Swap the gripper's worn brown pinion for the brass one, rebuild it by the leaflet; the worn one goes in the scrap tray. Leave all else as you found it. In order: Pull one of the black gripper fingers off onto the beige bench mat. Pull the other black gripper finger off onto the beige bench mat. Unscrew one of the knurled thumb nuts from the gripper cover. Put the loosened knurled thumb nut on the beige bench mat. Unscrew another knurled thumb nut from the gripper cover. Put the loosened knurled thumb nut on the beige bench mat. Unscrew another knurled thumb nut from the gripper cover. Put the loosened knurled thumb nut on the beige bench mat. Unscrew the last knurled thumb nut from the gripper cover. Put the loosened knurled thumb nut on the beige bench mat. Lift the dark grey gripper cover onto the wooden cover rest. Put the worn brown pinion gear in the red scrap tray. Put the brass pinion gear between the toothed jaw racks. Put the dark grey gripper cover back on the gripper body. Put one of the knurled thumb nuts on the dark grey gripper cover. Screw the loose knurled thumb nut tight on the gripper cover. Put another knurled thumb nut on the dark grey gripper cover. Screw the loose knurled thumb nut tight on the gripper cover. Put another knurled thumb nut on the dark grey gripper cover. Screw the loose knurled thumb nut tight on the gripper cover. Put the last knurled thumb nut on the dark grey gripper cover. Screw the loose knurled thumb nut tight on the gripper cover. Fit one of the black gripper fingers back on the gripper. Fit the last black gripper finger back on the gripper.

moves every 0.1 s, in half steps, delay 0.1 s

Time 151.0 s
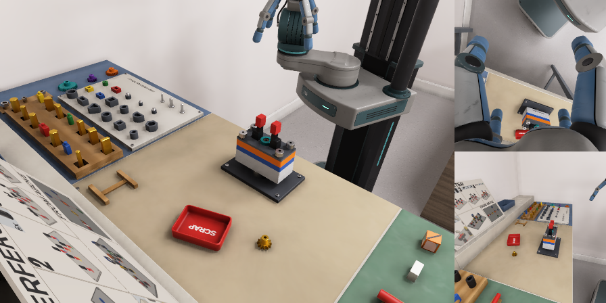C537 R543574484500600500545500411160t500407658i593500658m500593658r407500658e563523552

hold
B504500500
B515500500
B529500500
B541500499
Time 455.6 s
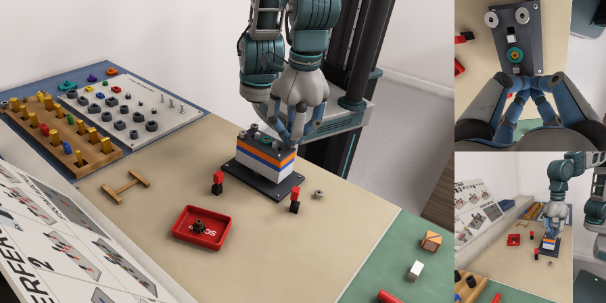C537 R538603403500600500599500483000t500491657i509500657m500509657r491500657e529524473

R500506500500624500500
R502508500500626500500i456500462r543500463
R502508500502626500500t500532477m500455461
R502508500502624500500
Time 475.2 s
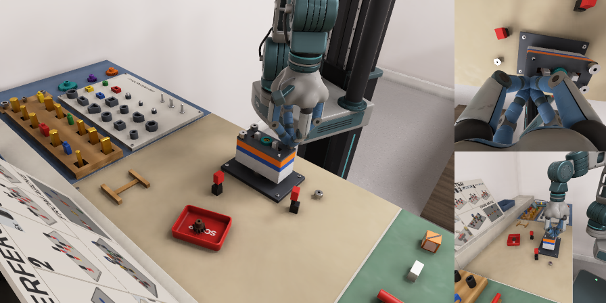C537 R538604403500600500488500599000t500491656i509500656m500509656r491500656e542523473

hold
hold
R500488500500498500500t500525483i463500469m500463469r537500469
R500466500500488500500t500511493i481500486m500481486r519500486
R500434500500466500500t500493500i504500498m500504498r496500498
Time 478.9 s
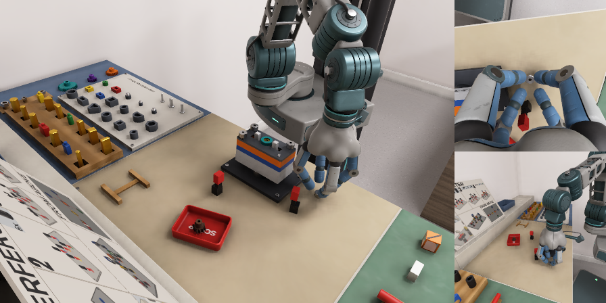C537 R555624389500600500494500400025t500478658i522500658m500522658r478500657e540530453

R500522502
R500512500
hold
hold
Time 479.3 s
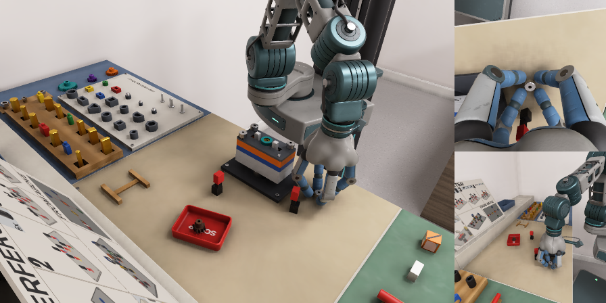C537 R555630389500600500494500400025t500478658i522500658m500522658r478500657e540530451

Rt500505500i495500500m500495500r505500500
hold
Rt500506500i495500500m500495500r505500500
Rt500506500i495500500m500495500r505500500
Rt500506500i495500500m500495500r505500500
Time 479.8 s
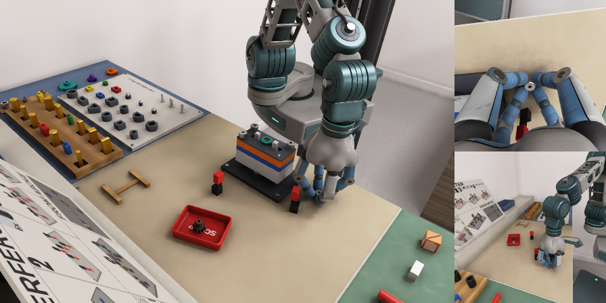C537 R555630389500600500494500400017t500482658i518500658m500518658r482500658e540531451

Rt500503498i497500498m500497498r503500498
Rt500505496i493500495m500493495r508500495
Rt500507495i490500494m500490494r510500494
Rt500506497
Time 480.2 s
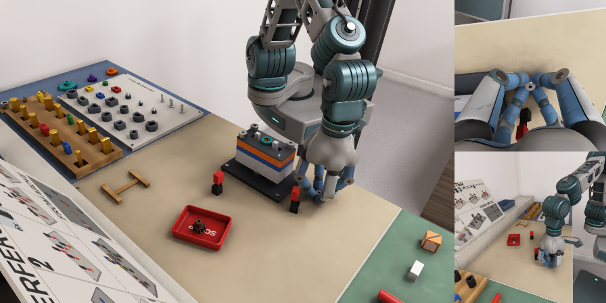C537 R555630389500600500494500400014t500484658i516500658m500517658r483500658e540531451

Ri491500496m500491496
hold
hold
R500482502500488500500
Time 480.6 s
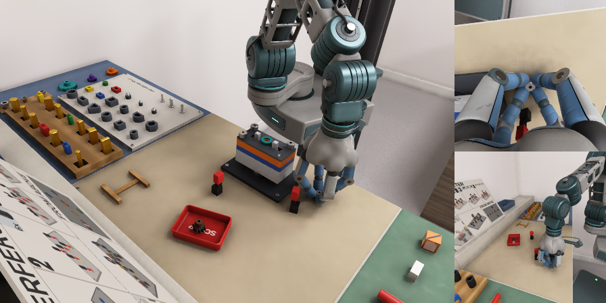C537 R555630389500600500494500400013t500484657i516500657m500516657r484500657e540531451

R500462500500470500500
R500446500500438500500
R498436500502408500500
R498432500502394500500
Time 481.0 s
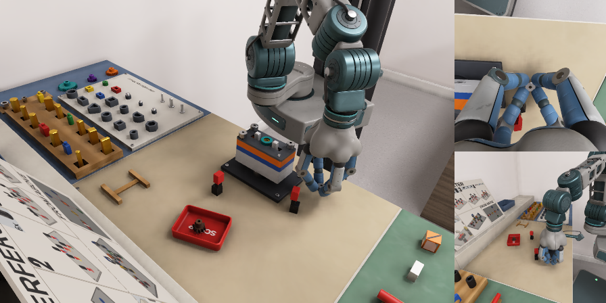C537 R555623389500600499518499402013t500484657i516500657m500516657r484500657e539529454

R500434502500394500500
R496442502500404500500
R486450503500416500500
R474462506500422500500
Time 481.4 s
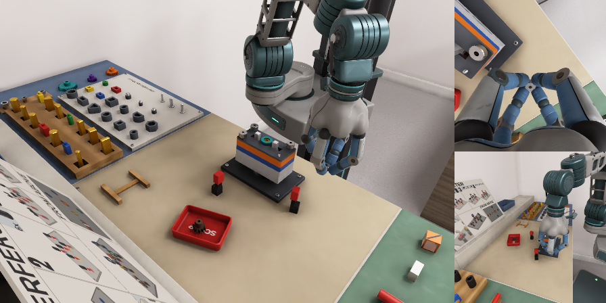C537 R555609389500600499580499440013t500484657i516500657m500516657r484500657e537528458

R465472510500422502500
R451480513500412502500
R441482514500400500500
R437482516500392500500
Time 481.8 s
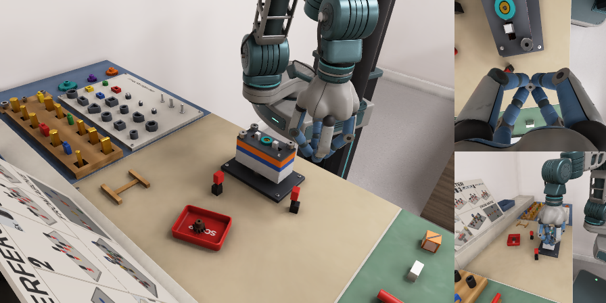C537 R547603391500600500600500496013t500484657i516500657m500516657r484500657e533527461

R437484516500394502500
R447490514500408502500
R459500511500428500500
R476512508500452500500
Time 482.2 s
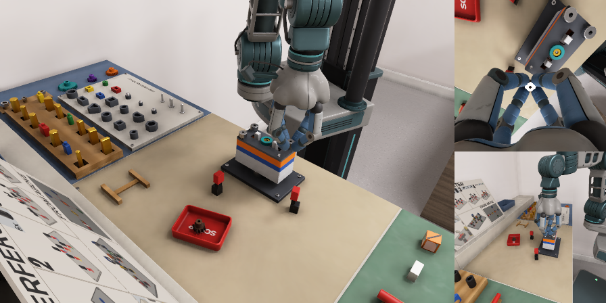C537 R535599394500600499576500565013t500484657i516500657m500516657r484500657e527527466

R490520503500474500500
R498516500
hold
hold
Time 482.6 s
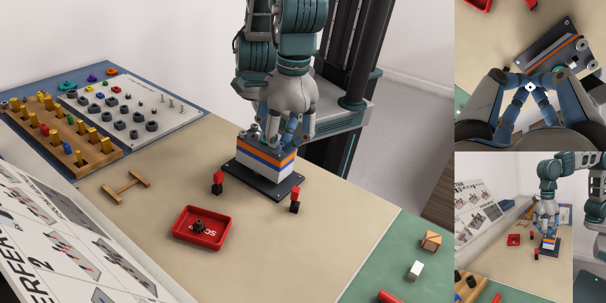C537 R531603395500600500559500581013t500484657i516500657m500516657r484500657e526527467

hold
R500504500500498502500
R500508500
R500510498
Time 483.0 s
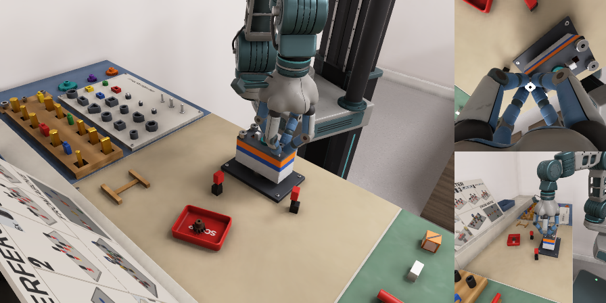C537 R531603395500600500558500581013t500484657i516500657m500516657r484500657e526527467

R500512500
R500512500
R500510500
hold
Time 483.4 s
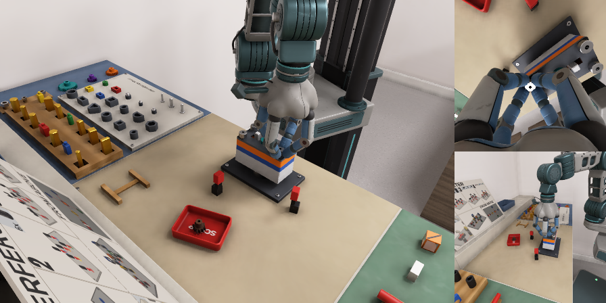C537 R531606395499600500558501581013t500484657i516500657m500516657r484500657e526527466

hold
Rt500504498i493500497m500493497r507500497
Rt500501499i498500499m500498499r502500499
Rt500499500i501500500m500501500r499500500
Rt500497500i503500500m500503500r497500500
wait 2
R500498502t500499500
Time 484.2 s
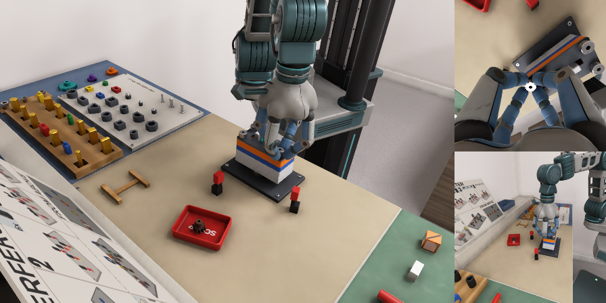C537 R531606395499600500558501581019t500481657i519500657m500519657r481500657e526528466

R500490502i501500500
R500482500t500499500r499500500
R500480500
R500484500502496500500t500505500i495500500m500496500r504500500
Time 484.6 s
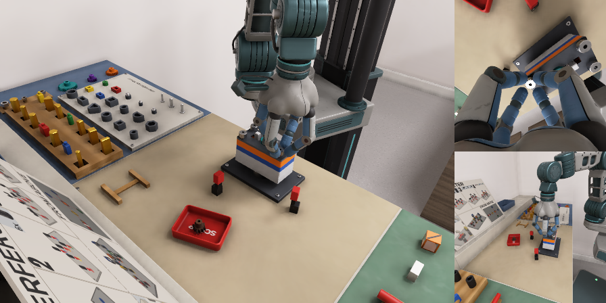C537 R531603395500600500558501581020t500480657i520500657m500519657r481500657e526527466

R500490500502478500500t500505500
R500496500500464500500t500505500i495500500m500496500r505500500
R498500500500472500500t500505500i495500500m500495500r505500500
Rt500505500i495500500r505500500
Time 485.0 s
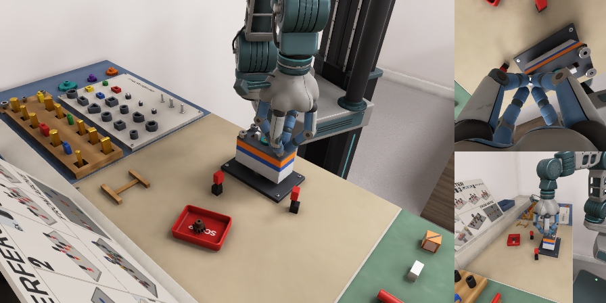C537 R531602395500600500544500590011t500486657i515500657m500515657r485500657e526527466

R500500500t500505500i495500500m500495500r505500500
Rt500505500i495500500m500495500r505500500
Rt500506500i494500500m500495500r506500500
Ri494500499m500494499r507500499
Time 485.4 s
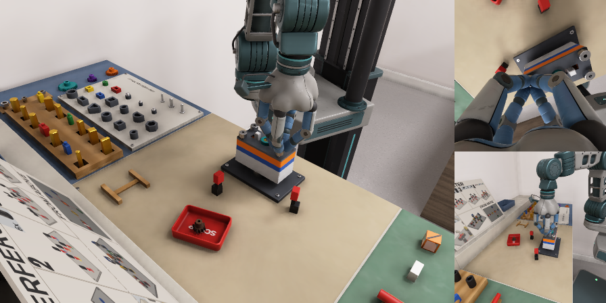C537 R531602395500600500542500591004t500489659i512500659m500512658r488500658e526527466

Rt500506497i492500496m500493497r507500496
Rt500507496i491500495m500492496r509500495
R500508500i491500496r509500496
R500516500500508500500t500508497i490500496m500491496r510500496
R500514500500548500500
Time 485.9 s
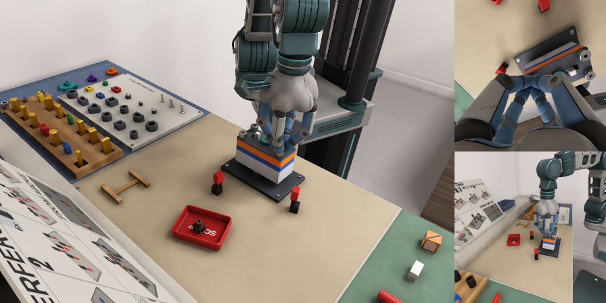C537 R531602395500600500542500591002t500490659i511500659m500511659r489500659e526527466

R500512500500594500500t500518489i474500484m500476485r525500484
R500512500500618500500t500523485i467500477m500468478r532500477
R500512500500624500500t500529480i459500468m500461469r540500468
R502512500502624500500t500533475i454500458m500456460r545500459
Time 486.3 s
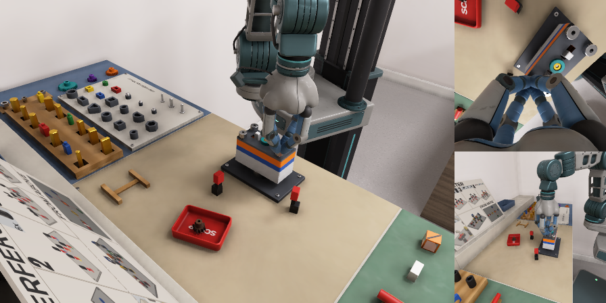C537 R531603395499600499584501554000t500491659i510500659m500509658r490500659e526527466

R502512500502624500500i454500459m500456461
R500512500500624500500r545500460
R500512500500624500500
R500512500500624498500
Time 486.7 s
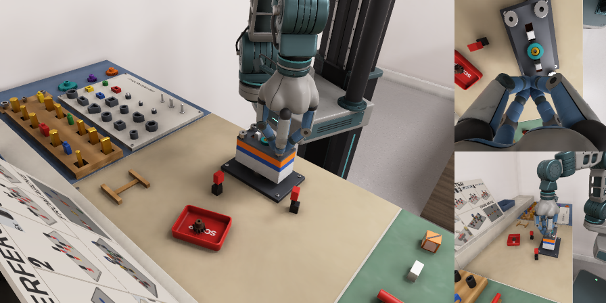C537 R531603395499600500595501468000t500492658i509500659m500509658r491500658e528526466

R500512500500624500500e500500496
R500512498500624500500e502502496
R500512498500624500500
R500512498500624498500
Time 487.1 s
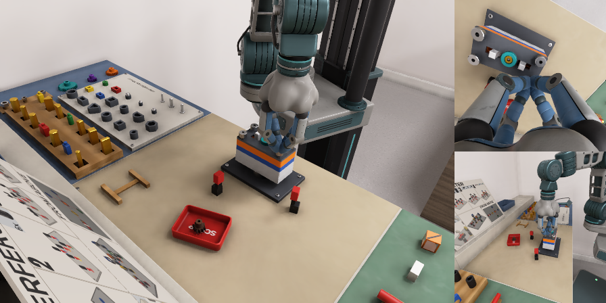C537 R531603395499600500545500411000t500492658i509500659m500509658r491500658e529526466

R500512498500624498500
R500512498500624500500
R500512498500624500500
R500512498500624500500
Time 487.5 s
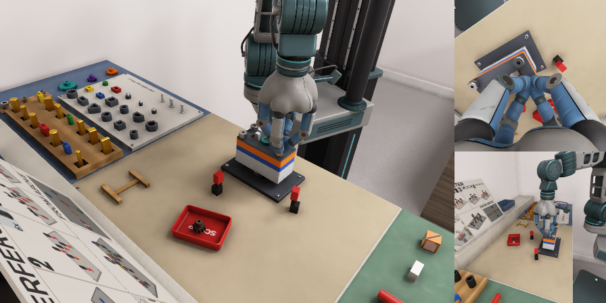C537 R531603395500600500448500415000t500492658i509500659m500509658r491500658e531525466

R500512498500624500500
R500512498500624500500
R500512500500624500500
R500512500500624500500
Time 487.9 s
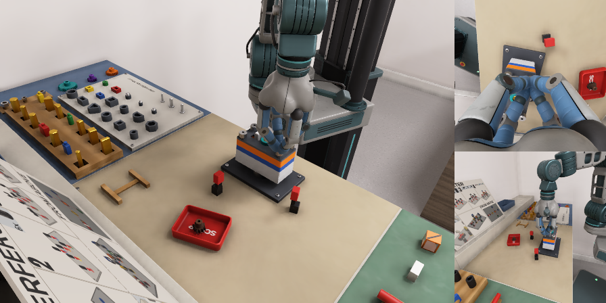C537 R531603395500600500401500487000t500492658i509500659m500509658r491500658e533525466

R500512500500624500500
R500512500500624500500
R500512500502624500500
R500512500502624502500
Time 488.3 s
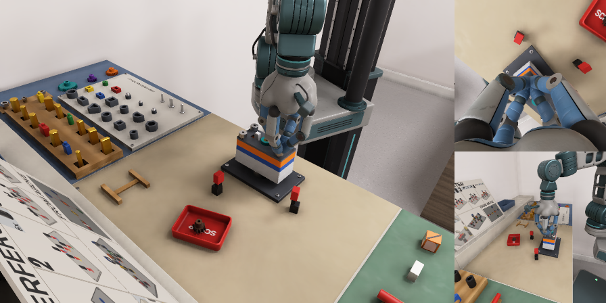C537 R531603395500600499428501570000t500492658i509500659m500509658r491500658e537524466

R500512500502614502500e514498495
R500512500500574500500
hold
R500512500502506500500
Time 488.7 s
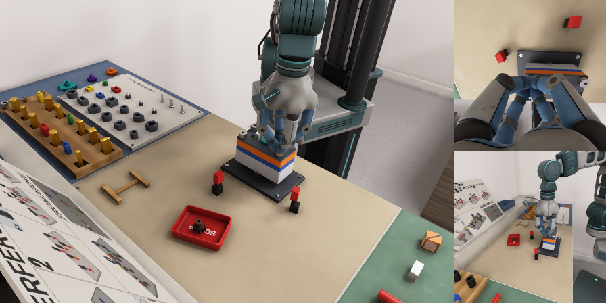C537 R531603395500600499495501600000t500492658i509500659m500509658r491500658e540524465

hold
hold
R500496500500450500500
R500482500502400500500
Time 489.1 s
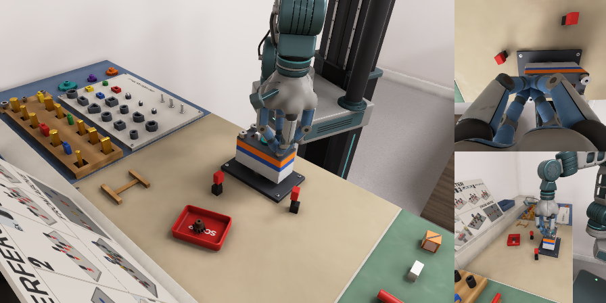C537 R531603395500600500498500600000t500492658i509500659m500509658r491500658e540524465

R500480500500380500500
R500490500500378500500t500532476
R498500500500378500500
R498502500502378500500
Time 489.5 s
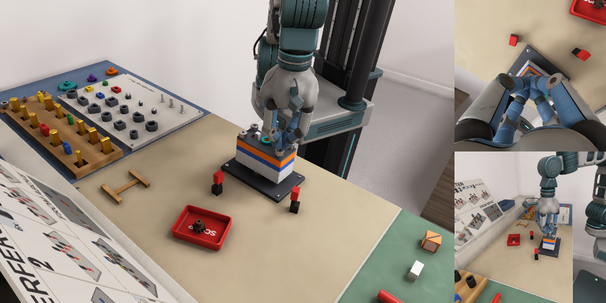C537 R531600395499600500435500576000t500492658i509500659m500509658r491500658e537524466

R500500500502378498500
R500500500500378498500
R500502500500378498500
R500500502500376500500t500527480i460500467m500462469r539500468
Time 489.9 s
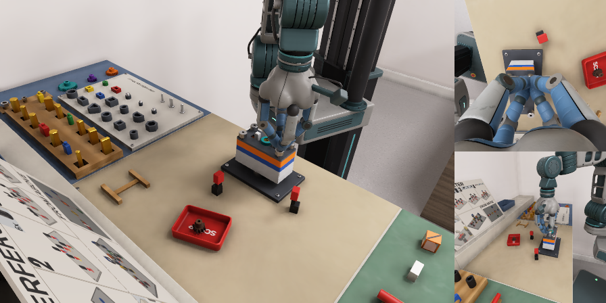C537 R531600395500600500401500486000t500492658i509500659m500509658r491500658e534524466

R500502500500376500500t500522485i468500476m500470477r532500476
R500502500500378500500t500516490i476500484m500478485r524500484
R500500500502378500500t500510494i485500490m500487491r515500491
R500500500502378500500t500504497i494500496m500495497r506500496
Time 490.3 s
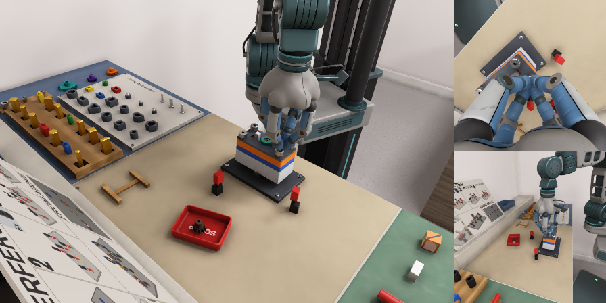C537 R531600395500600500450500414000t500491658i510500659m500509658r490500659e531525467

R498502500500378500500m500495497r506500496
R498502500500378498500t500504497r506500496
R500500500502378500500i493500496
R500502500500378500500
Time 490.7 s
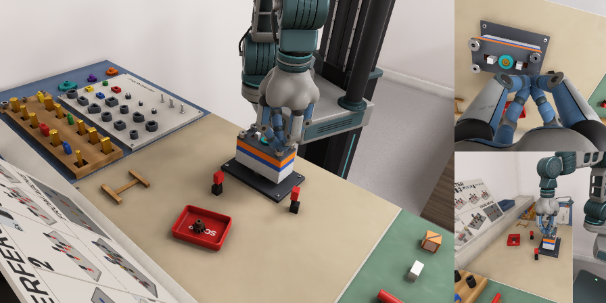C537 R531601395500600500536500407002t500490658i511500659m500511658r489500658e529526466

R502500500500378500500m500495497
R500500502500378500500r506500497
R500502500500378500500
R500502500500378500500
